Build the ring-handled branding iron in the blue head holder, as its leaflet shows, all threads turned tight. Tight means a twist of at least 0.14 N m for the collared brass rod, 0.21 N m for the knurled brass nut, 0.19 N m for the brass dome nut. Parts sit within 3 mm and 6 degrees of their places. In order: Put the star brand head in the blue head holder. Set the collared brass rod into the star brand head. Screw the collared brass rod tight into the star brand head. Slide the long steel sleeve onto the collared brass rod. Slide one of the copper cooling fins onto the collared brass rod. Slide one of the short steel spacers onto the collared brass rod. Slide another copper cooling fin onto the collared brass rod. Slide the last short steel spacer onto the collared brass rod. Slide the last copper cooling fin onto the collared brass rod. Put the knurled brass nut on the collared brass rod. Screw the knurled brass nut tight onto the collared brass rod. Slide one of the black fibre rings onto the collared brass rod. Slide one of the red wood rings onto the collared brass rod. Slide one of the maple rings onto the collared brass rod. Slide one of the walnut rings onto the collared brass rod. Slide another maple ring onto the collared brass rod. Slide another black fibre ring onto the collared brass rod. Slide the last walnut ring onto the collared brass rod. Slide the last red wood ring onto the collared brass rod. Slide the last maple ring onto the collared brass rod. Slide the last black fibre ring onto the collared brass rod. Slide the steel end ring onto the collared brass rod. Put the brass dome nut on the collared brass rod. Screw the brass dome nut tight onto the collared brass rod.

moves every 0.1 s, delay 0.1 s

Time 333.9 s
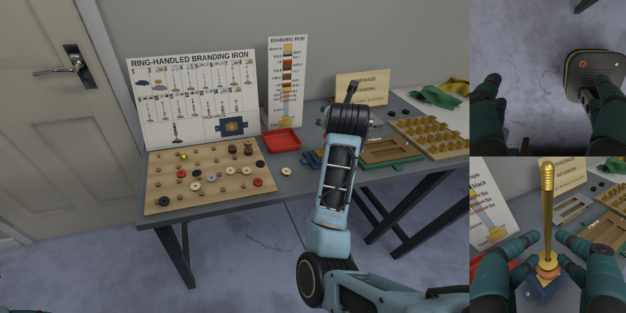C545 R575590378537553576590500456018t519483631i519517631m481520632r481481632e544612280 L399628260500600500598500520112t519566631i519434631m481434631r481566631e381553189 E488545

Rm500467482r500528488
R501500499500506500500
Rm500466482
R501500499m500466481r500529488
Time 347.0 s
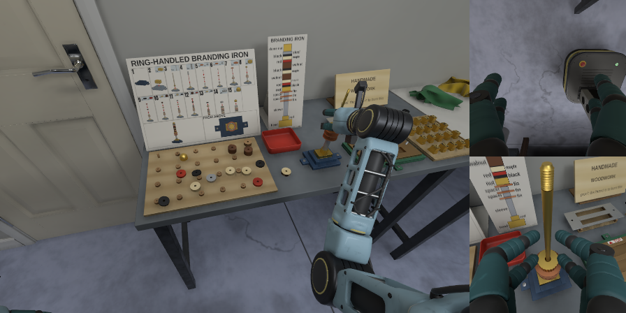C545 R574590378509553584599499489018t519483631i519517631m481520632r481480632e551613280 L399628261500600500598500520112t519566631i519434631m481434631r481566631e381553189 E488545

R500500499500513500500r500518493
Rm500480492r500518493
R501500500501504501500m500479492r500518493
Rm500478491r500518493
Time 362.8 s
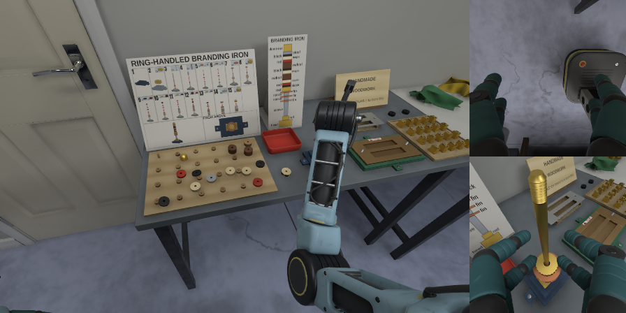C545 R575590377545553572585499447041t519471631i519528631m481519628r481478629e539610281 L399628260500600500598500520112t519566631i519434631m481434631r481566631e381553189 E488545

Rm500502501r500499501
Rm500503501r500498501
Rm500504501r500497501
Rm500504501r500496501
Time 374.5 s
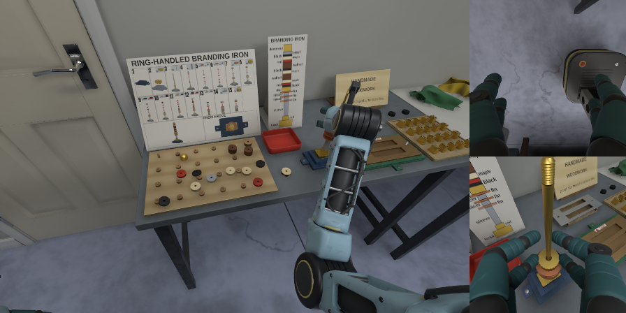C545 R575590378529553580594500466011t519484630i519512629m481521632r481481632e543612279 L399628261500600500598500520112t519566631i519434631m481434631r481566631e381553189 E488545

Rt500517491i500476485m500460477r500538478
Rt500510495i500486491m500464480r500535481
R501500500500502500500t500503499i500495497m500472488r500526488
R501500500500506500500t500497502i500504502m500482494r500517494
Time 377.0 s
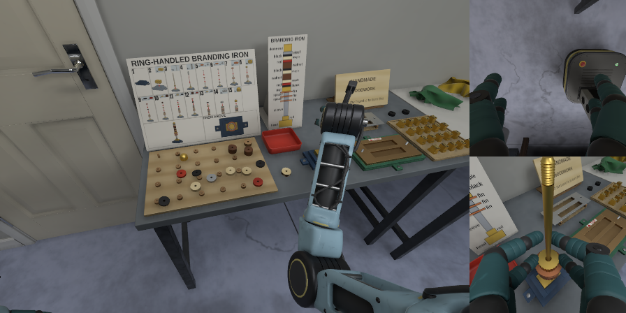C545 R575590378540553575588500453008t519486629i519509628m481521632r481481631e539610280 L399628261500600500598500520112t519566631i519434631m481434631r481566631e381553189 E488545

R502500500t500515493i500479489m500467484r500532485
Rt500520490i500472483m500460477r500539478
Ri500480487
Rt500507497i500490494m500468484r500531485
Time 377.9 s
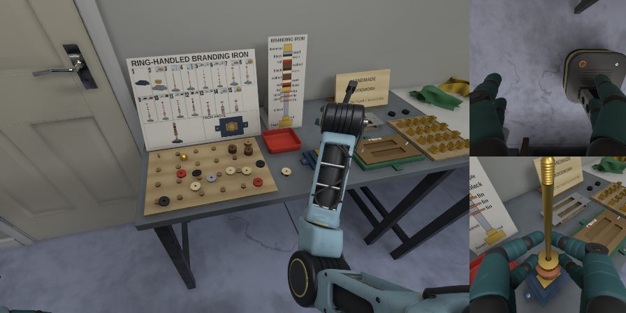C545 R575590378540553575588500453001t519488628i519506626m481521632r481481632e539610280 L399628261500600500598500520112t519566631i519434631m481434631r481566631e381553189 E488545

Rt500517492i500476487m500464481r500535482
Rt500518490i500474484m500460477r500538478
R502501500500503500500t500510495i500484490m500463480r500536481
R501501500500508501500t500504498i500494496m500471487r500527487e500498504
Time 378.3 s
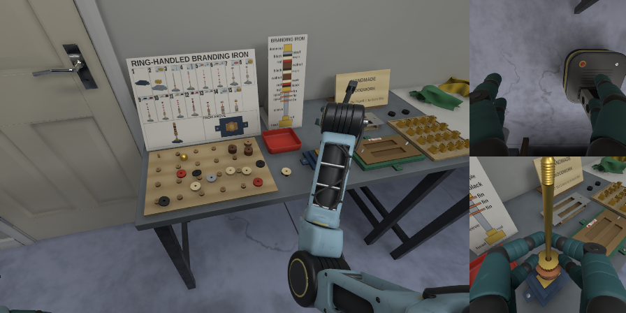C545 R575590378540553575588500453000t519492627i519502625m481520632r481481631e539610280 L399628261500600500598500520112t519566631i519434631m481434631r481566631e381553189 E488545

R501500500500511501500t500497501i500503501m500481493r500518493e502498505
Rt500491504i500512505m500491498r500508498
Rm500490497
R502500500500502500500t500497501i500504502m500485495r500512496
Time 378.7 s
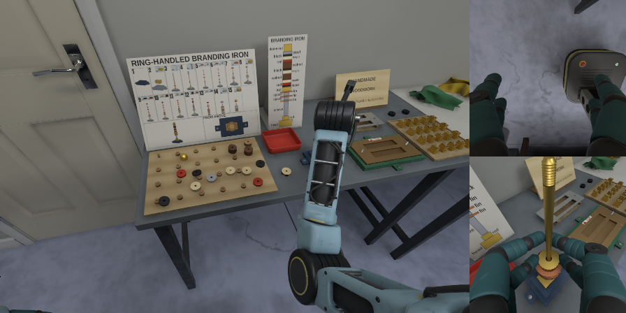C545 R575590378546553571584500446000t519490627i519504625m481521632r481482631e540610281 L399628261500600500598500520112t519566631i519434631m481434631r481566631e381553189 E488545

Rt500511495i500486493m500472487r500525489
Rt500520490i500473484m500460478r500536480
Rt500518491i500475484m500459477r500537479
R502500499500501500500t500510495i500485491m500462480r500534482
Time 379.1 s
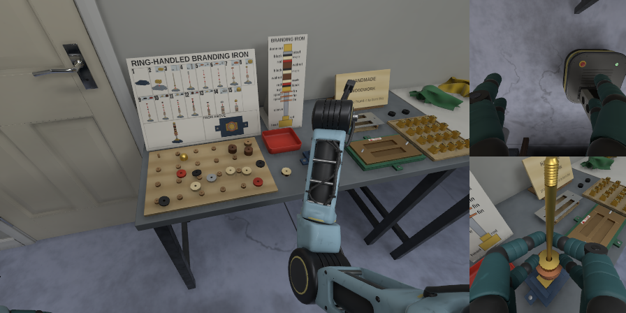C545 R575590378547553570583500444000t519492627i519503625m481521632r481482631e540610282 L399628261500600500598500520112t519566631i519434631m481434631r481566631e381553189 E488545

R501501500500506500500t500503499i500494497m500471487r500526489
R501501500500510500500t500497502i500503502m500481493r500516495
R501500500500510500500t500491504i500512505m500490497r500507499
Rt500492503
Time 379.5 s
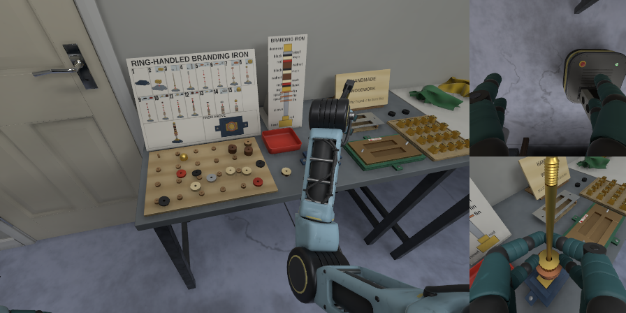C545 R575590378551553568580500440000t519490627i519503625m481521632r481482631e539609282 L399628261500600500598500520112t519566631i519434631m481434631r481566631e381553189 E488545

Rt500497501i500505502m500486496r500511497
Rt500509496i500488494m500473489r500524490
Rt500519491i500475485m500463480r500535481
Rt500518491i500474484m500460477r500538478
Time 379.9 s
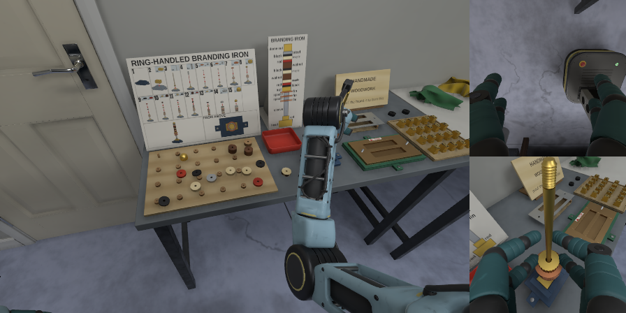C545 R575590378554553565577500436007t519486629i519509628m481521633r481481632e538608283 L399628260500600500598500520112t519566631i519434631m481434631r481566631e381553189 E488545

R501500499t500510495i500485491m500463480r500535481
R501500499500501500500t500503498i500494497m500472487r500527488
R500500499500506500500t500497501i500503501m500482493r500517494
R500500498500511500500t500491503i500512505m500491497r500508498e502496506
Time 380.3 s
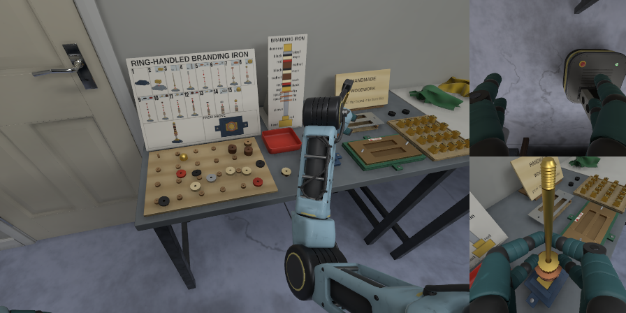C545 R575590378555553564576500435000t519491627i519502625m481520632r481481631e538608283 L399628260500600500598500520112t519566631i519434631m481434631r481566631e381553189 E488545

R500500498500510500500t500492503
Rt500498501i500504502m500486495r500512496
Rt500511496i500486493m500472488r500525489
Rt500520491i500473484m500461479r500536480
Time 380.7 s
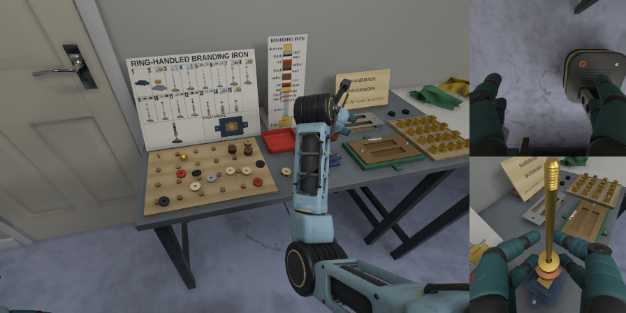C545 R575590377561553559570500428012t519484630i519512629m481521632r481481631e538607284 L399628260500600500598500520112t519566631i519434631m481434631r481566631e381553189 E488545

Rt500518491i500475484m500460477r500537478
Rt500510494i500485490m500463479r500534481
Rt500504498i500494496m500471487r500526488
Rt500501499i500497498m500474489r500523490
Rt500492502i500509502m500486494r500511495
Rt500482504i500523505m500501498r500496499
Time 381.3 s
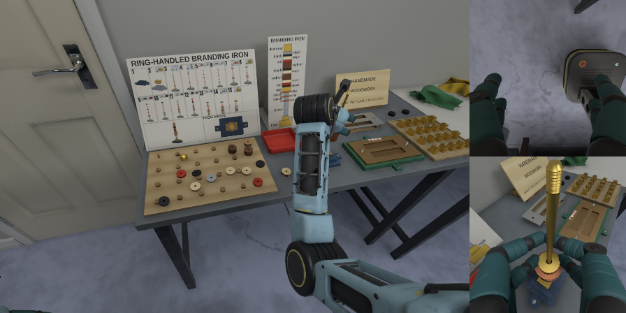C545 R575590377561553559570500428000t519491627i519503625m481521632r481482631e538607284 L399628260500600500598500520112t519566631i519434631m481434631r481566631e381553189 E488545

Rt500479504i500528506m500508499r500490500
Ri500521504m500508499r500489500
Rt500494501i500511502m500507500r500490501
R501499499t500499500m500503500r500496500
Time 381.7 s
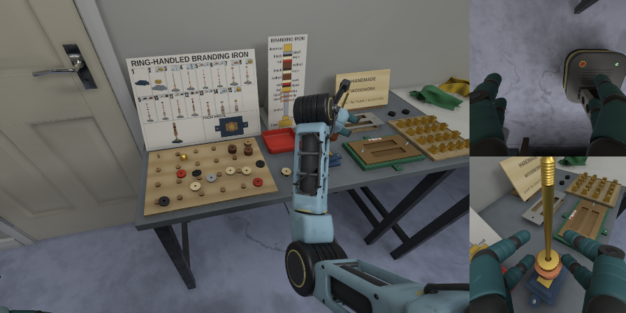C545 R575590377561553559570500428042t519470631i519528631m481527631r481473631e538607284 L399628260500600500598500520112t519566631i519434631m481434631r481566631e381553189 E488545

Ri500501500
Rt500501500r500501500
Ri500499500m500499500
Rt500501500
hold
Rt500501500i500499500
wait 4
R501500499
hold
hold
R501499499500488500500t500502500i500497500m500497500r500503500
R501498498500475500500t500506499i500492499m500492499r500508499
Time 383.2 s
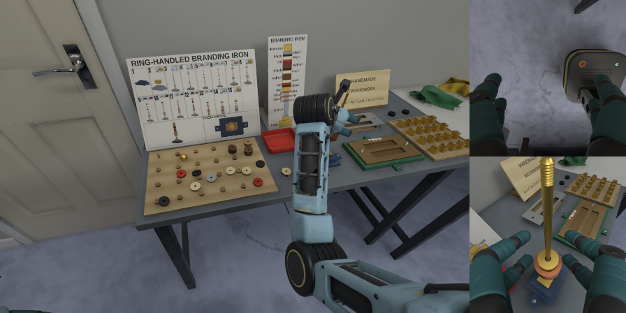C545 R575590377561553559569500428042t519471631i519529631m481528631r481471631e538607284 L399628260500600500598500520112t519566631i519434631m481434631r481566631e381553189 E488545

R503499498500459501500t500502500i500497500m500497500r500503500e525517484
R504499498500450501500t500499500i500501500m500502500r500499500
R504500499501452500500
R503500499502461499500
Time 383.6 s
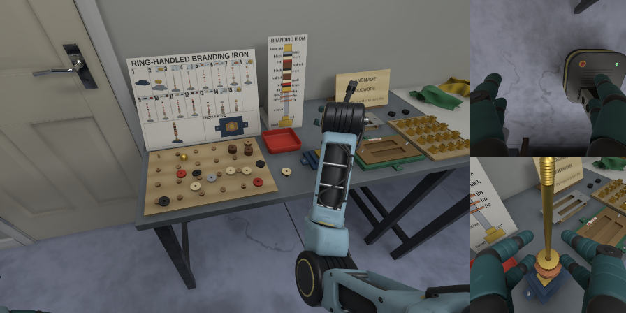C545 R575591378534555577591500460035t519474631i519525631m481525631r481475631e545612280 L399628260500600500598500520112t519566631i519434631m481434631r481566631e381553189 E488545

R502500499502476500500
hold
hold
hold
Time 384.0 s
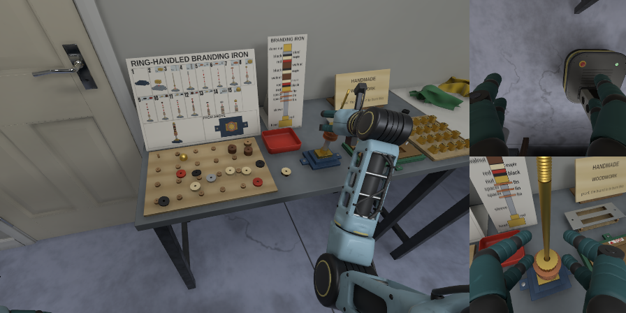C545 R574591378506553584600500493038t519473631i519527631m481527631r481473631e552613279 L399628260500600500598500520112t519566631i519434631m481434631r481566631e381553189 E488545

R500500499500499500500
hold
hold
hold
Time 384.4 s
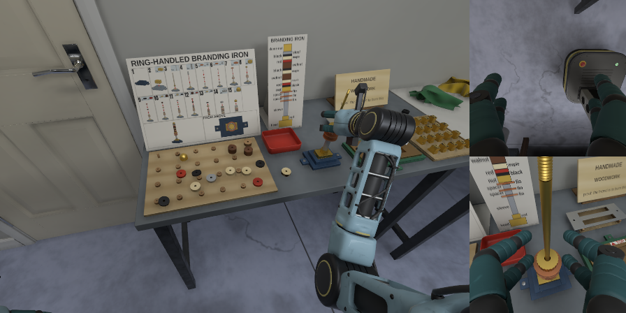C545 R574591378505553585600500494038t519473631i519527631m481527631r481473631e553614279 L399628260500600500598500520112t519566631i519434631m481434631r481566631e381553189 E488545

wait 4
Rt500505500i500496500m500495500r500504500
hold
Rt500505500i500496500r500504500
Rt500501500i500498500m500499500r500501500
Rt500506499i500491498m500491498r500509498
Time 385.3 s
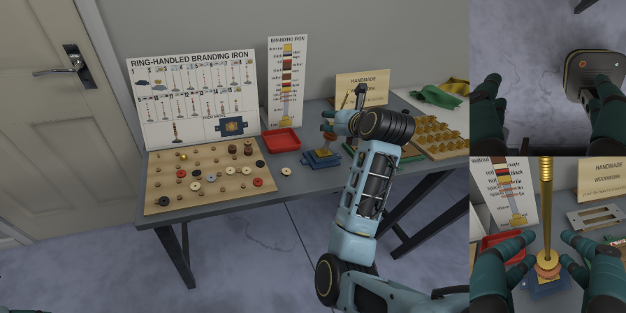C545 R574591378505553585600500494029t519478631i519523631m481523631r481477631e553614279 L399628260500600500598500520112t519566631i519434631m481434631r481566631e381553189 E488545

Rt500513495i500480493m500480493r500520493
Rt500519492i500473488m500472488r500528488
Rt500496502i500505502m500500501r500500501
Rm500501501
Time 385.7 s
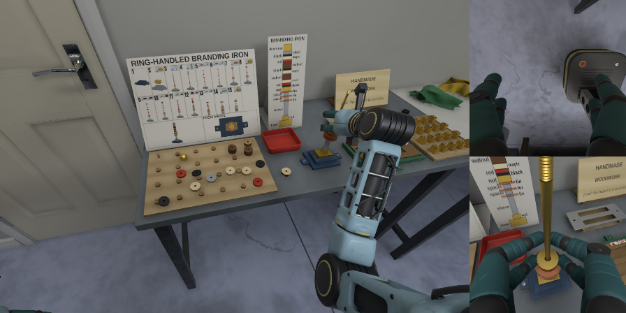C545 R574591378505553585600500495000t519492626i519504624m481520630r481480630e553614279 L399628260500600500598500520112t519566631i519434631m481434631r481566631e381553189 E488545

hold
Rt500496501
hold
hold
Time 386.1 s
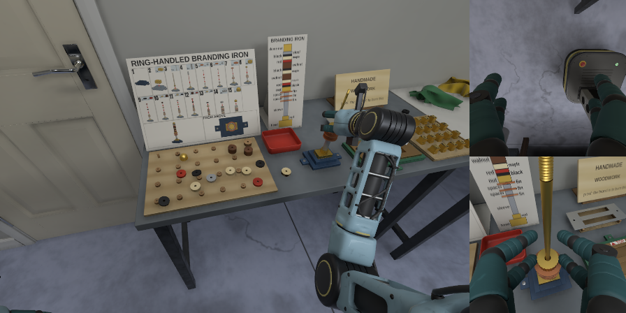C545 R574591378505553585600500494023t519480631i519519631m481522631r481478631e553614279 L399628261500600500598500520112t519566631i519434631m481434631r481566631e381553189 E488545

Rt500503499i500497499m500496499r500504499
Rt500507498i500491497m500489497r500510497
Rt500511496i500484494m500483494r500517494
Rt500510496i500484494m500481493r500519493
Rt500495502i500506503m500498500r500502500
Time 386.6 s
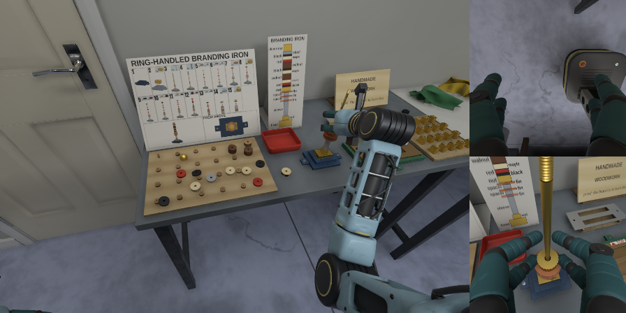C545 R574591378505553585600500494010t519486629i519513628m481520631r481480631e553614279 L399628261500600500598500520112t519566631i519434631m481434631r481566631e381553189 E488545

hold
hold
Rt500501500i500499500m500495498r500505499
Rt500506498i500490497m500489497r500510497
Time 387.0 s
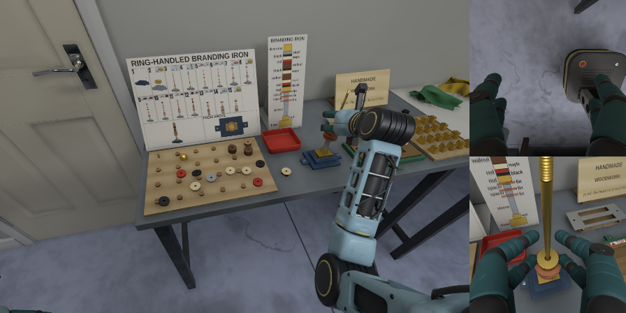C545 R574591378505553585600500495018t519482631i519516631m481521632r481479631e553614279 L399628261500600500598500520112t519566631i519434631m481434631r481566631e381553189 E488545

Rt500511496i500483494m500483494r500517494
Rt500510496i500485494m500481493r500519493
Rt500495502i500509503m500496500r500504500
Rr500504500
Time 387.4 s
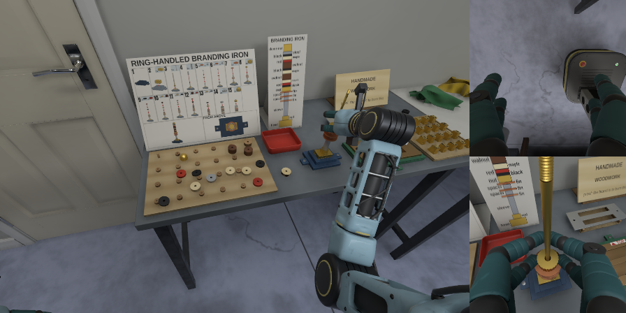C545 R574591378505553585600500495000t519491628i519504627m481520631r481480631e553614279 L399628261500600500598500520112t519566631i519434631m481434631r481566631e381553189 E488545

Rm500495500r500505500
R501500500t500497501m500494499r500506499
Rm500493498r500507499
Rm500492498r500508499
Rr500509498
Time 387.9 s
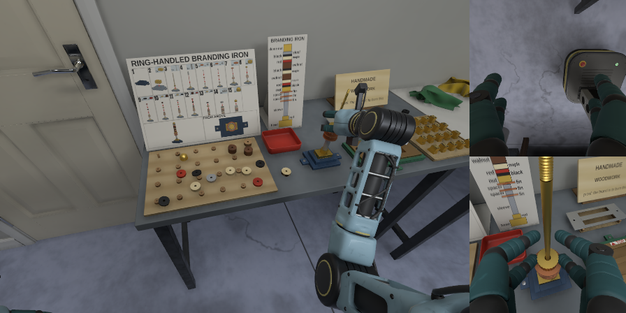C545 R574591378505553585600500495017t519483631i519517631m481521632r481479632e553613279 L399628261500600500598500520112t519566631i519434631m481434631r481566631e381553189 E488545

Rm500491498
R501500500r500510497
Rm500490497
Rm500489497r500511497
Rm500489496
Rm500488496r500512496
Rm500487496
Rm500487496r500513496
Rm500486495r500514496
Rr500514495
Rm500485495r500515495
R501500500500501500500
R501501500500506500500m500484494r500516494
R501501500500511500500
R501502499500514500500m500483494r500517494
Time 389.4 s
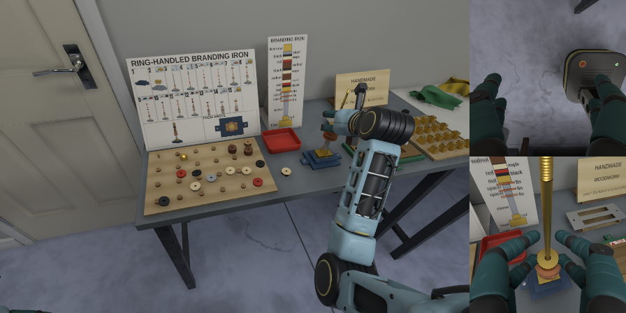C545 R574591378505553584600500494017t519483631i519517631m481520632r481480632e552613279 L399628261500600500598500520112t519566631i519434631m481434631r481566631e381553189 E488545

R500502500500515500500m500483493
R501502500501511500500m500482493r500517494
Rm500481493r500518494
Rm500479492
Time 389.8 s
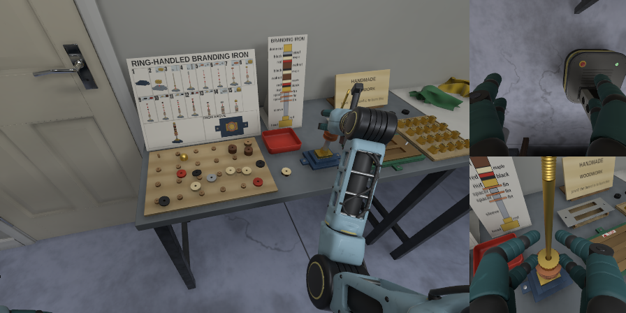C545 R574591378519553583598499478018t519483631i519517631m481521632r481481631e548613279 L399628261500600500598500520112t519566631i519434631m481434631r481566631e381553189 E488545

R502502500r500518494
Rm500478491
Rm500477491r500519494
R502502500499504501500
R502503501499510501500m500476490
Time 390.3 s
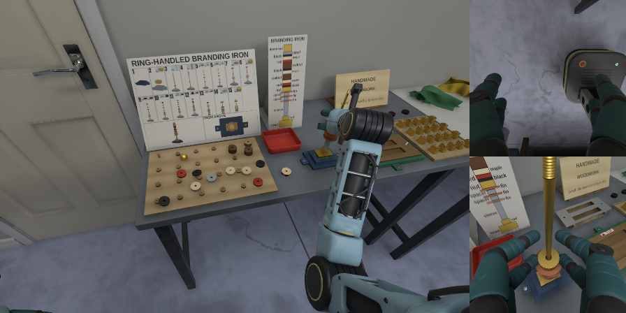C545 R574591378521553583597500476018t519483631i519517631m481521632r481481631e548613278 L399628261500600500598500520112t519566631i519434631m481434631r481566631e381553189 E488545

R502503501500512500500m500475490r500520494
Rm500475489
R502503501500504500500r500521493
Rm500474489
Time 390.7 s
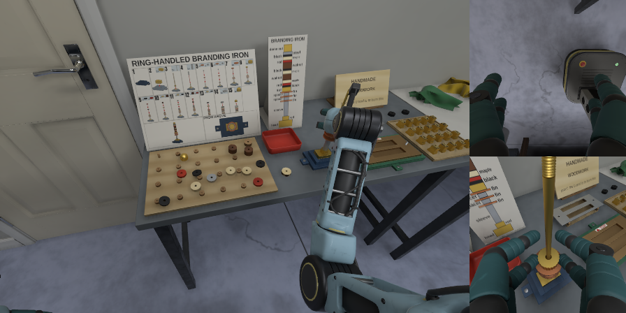C545 R575591378528553580594500467018t519483631i519517631m481521632r481481631e545613279 L399628261500600500598500520112t519566631i519434631m481434631r481566631e381553189 E488545

Rm500473488
Rr500522493
R502503501500502500500m500472487
R502504501500507500500r500522492e498500500
R502504501500511500500m500471487r500523492e495498501
R502503501500510500500m500471486
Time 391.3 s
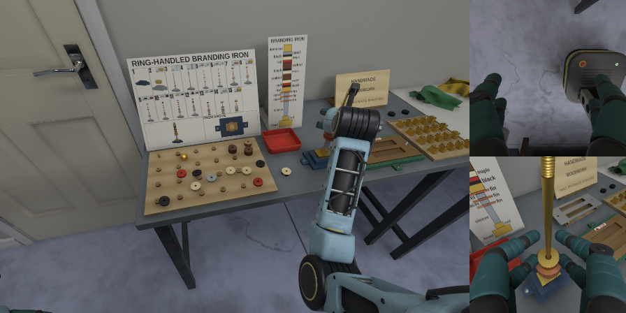C545 R575591378529553580594500465018t519483631i519517631m481520632r481481632e545613279 L399628261500600500598500520112t519566631i519434631m481434631r481566631e381553189 E488545

Rm500470486
R502503501500503500500r500524491
Rm500470485
Rm500469485
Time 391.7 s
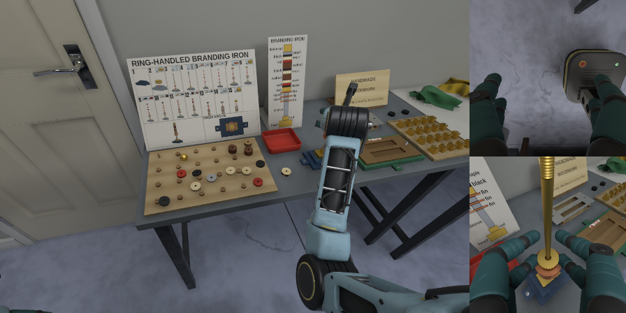C545 R575591378537553577590500457018t519483631i519517631m481520632r481481632e544612280 L399628261500600500598500520112t519566631i519434631m481434631r481566631e381553189 E488545

Rr500525491
R501503500500504501500m500469484
R501504500500510501500m500468484r500526490
R501504500500511500500
R501503500499509500500m500468483
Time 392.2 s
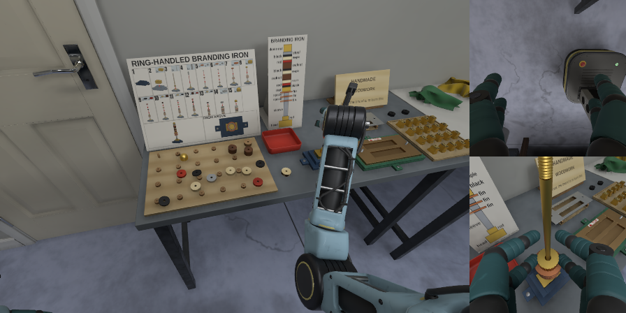C545 R575591378540553575588500453018t519483631i519517631m481520632r481481632e542612280 L399628261500600500598500520112t519566631i519434631m481434631r481566631e381553189 E488545

Rm500467483
Rr500527489
Rm500466482
hold
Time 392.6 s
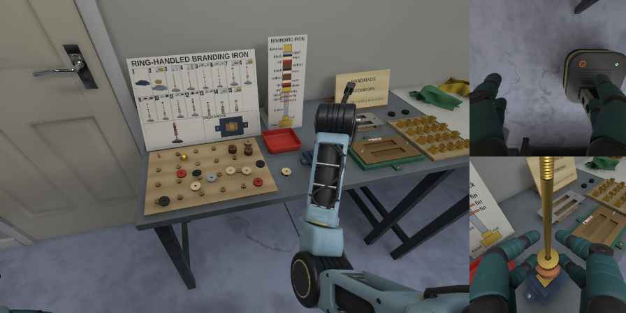C545 R575591378545553572585500447018t519483631i519517631m481520632r481481632e541611281 L399628261500600500598500520112t519566631i519434631m481434631r481566631e381553189 E488545

R502503500500502500500r500528488
R502504501500507500500m500465481
R501504501500511500500
R501503500500510500500r500529488
Rm500464480r500529487
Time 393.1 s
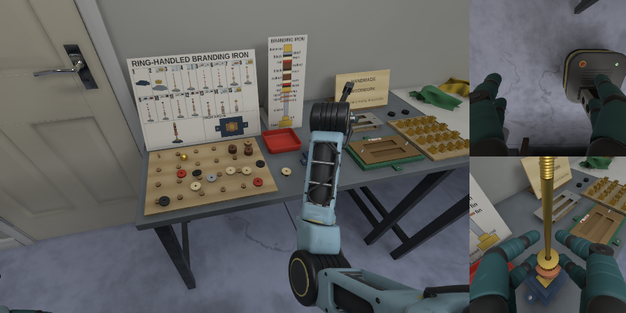C545 R575591378550553569581500441018t519483631i519517631m481520632r481481632e540610281 L399628261500600500598500520112t519566631i519434631m481434631r481566631e381553189 E488545

hold
hold
Rm500463479r500530487
hold
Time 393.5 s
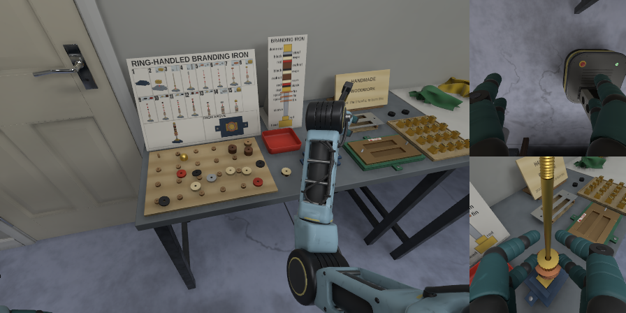C545 R575591378552553568579500439018t519483631i519517631m481520632r481481632e539610282 L399628261500600500598500520112t519566631i519434631m481434631r481566631e381553189 E488545

R502503500500505501500r500530486
R501504500500510501500r500531486
R501503500500512500500
R501503500499509500500m500462479
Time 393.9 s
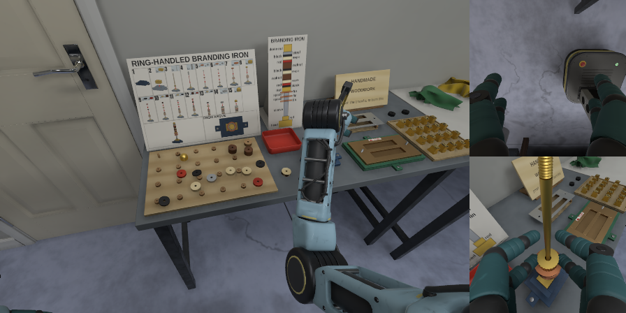C545 R575591378555553565576500435018t519483631i519517631m481520632r481481632e538609282 L399628261500600500598500520112t519566631i519434631m481434631r481566631e381553189 E488545

Rm500462478r500531485
Rr500532485
hold
hold
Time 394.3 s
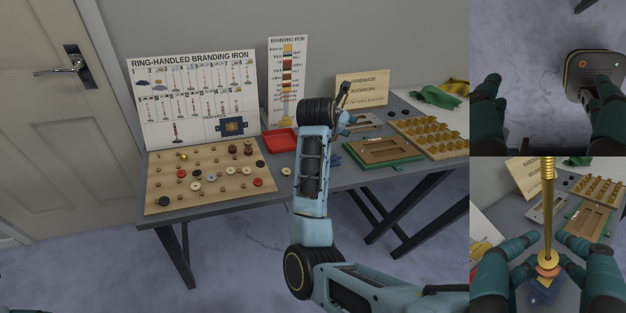C545 R575591378559553561573500431018t519483631i519517631m481520632r481481631e537608283 L399628261500600500598500520112t519566631i519434631m481434631r481566631e381553189 E488545

R501503500500507501500
R501503500500512501500r500533484e503496508
R501503500500512500500
hold
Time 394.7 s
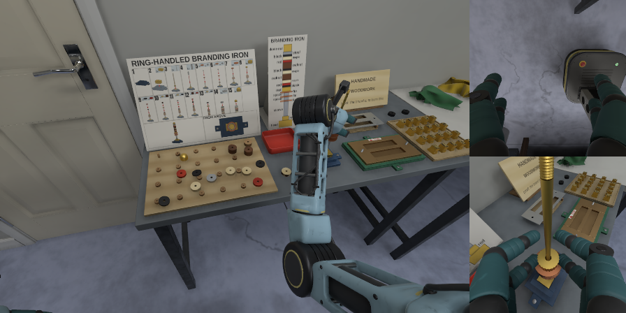C545 R575591378563553557567500426018t519483631i519517631m481520632r481481631e537607284 L399628261500600500598500520112t519566631i519434631m481434631r481566631e381553189 E488545

hold
hold
Rr500534483
hold
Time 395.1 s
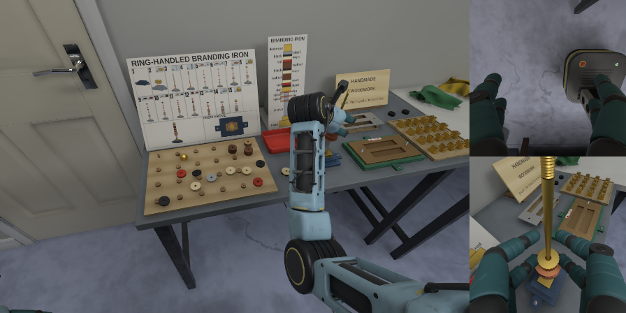C545 R575591377565552555565500424018t519483631i519517631m481520632r481481631e538607286 L399628261500600500598500520112t519566631i519434631m481434631r481566631e381553189 E488545

R502503499500504501500
R502503500500510501500
R501503500500512501500
Rr500535483
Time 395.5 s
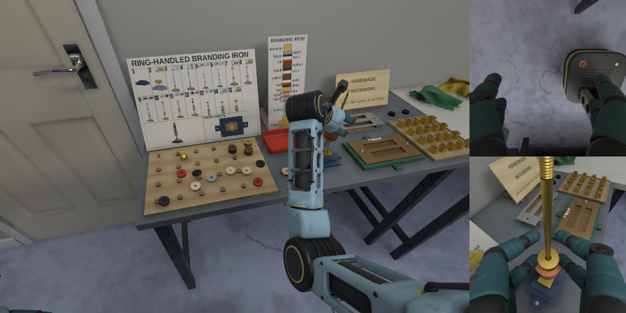C545 R575591377568553551560500420018t519483631i519517631m481520632r481481631e538606286 L399628261500600500598500520112t519566631i519434631m481434631r481566631e381553189 E488545

Rm500461478r500535482
hold
hold
R502502499t500488500i500512500m500471483r500525487
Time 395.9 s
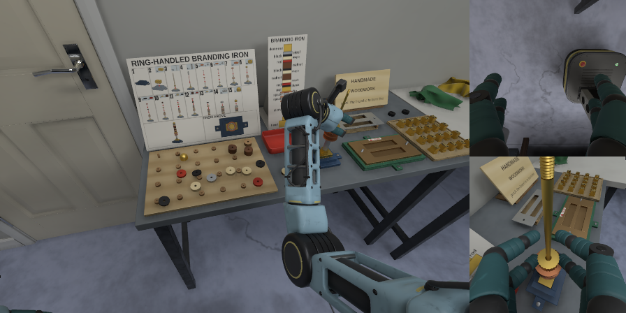C545 R575591377570553548557500418018t519483631i519517631m481520632r481482631e537604288 L399628261500600500598500520112t519566631i519434631m481434631r481566631e381553189 E488545

R502501499m500473484r500523488
Rt500491500m500475485r500521488
R501499499m500477487r500520490
Rm500478488r500518491
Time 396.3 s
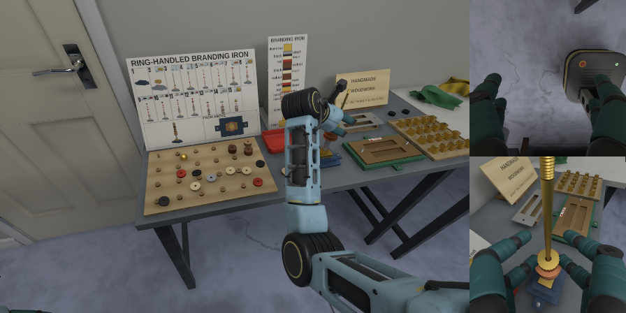C545 R575591377570553548556500417040t519472631i519528631m481520630r481481630e537604288 L399628260500600500598500520112t519566631i519434631m481434631r481566631e381553189 E488545

R500499499500501500500m500479489r500516492
Rm500480490r500515493
Rm500482491r500513495
Rm500483492r500512496
Rm500485493r500510497
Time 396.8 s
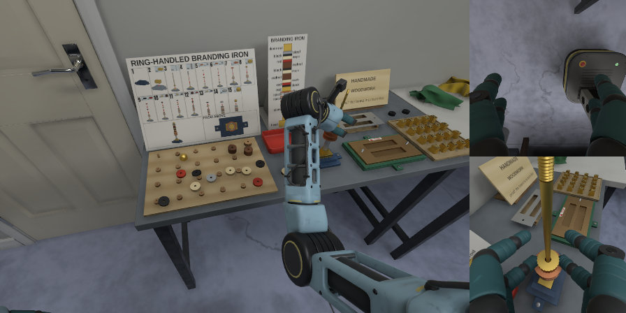C545 R575591377571553547556500417041t519472631i519529631m481520629r481480629e537604288 L399628260500600500598500520112t519566631i519434631m481434631r481566631e381553188 E488545

Rm500486494r500509498
Rm500487495r500507498
Rm500489495r500506499
Rm500490496r500504499
R501499499m500492497r500503500
Rm500493498r500502500
Rm500495498r500501501
Rm500496499r500500501
Rm500498499r500499501
Rm500499500r500498501
